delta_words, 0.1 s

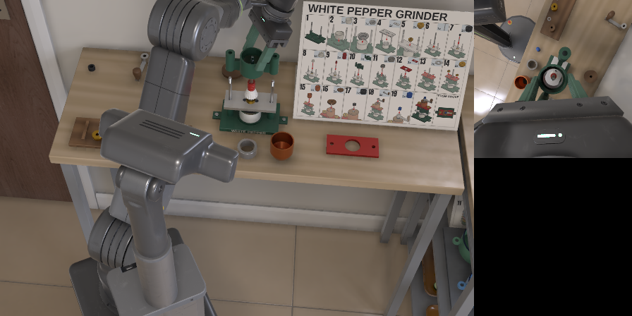R 50 1149 1145, -35 93 -15, -41 0 91, 57. Base. Camera 1372, 1 80 59, 100 -1 0

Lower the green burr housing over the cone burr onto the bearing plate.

R left 1 down 29 tipaway 0 close 10
